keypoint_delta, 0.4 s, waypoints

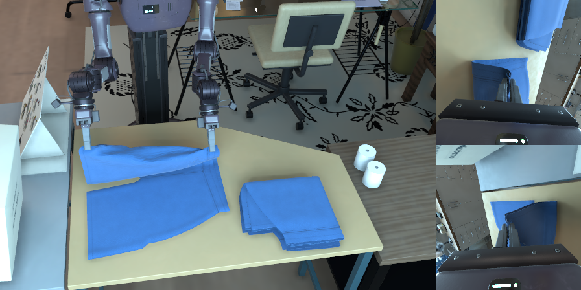R -370 1156 1174, 10 80 -60, -13 60 79, 4. L 37 1247 1276, 11 78 -61, 13 -62 -77, 5. Base. Camera 1363, 3 69 72, 100 -5 0

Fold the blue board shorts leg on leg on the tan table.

R506503463499506506500500500 L504502474500499500499504507 B501501500
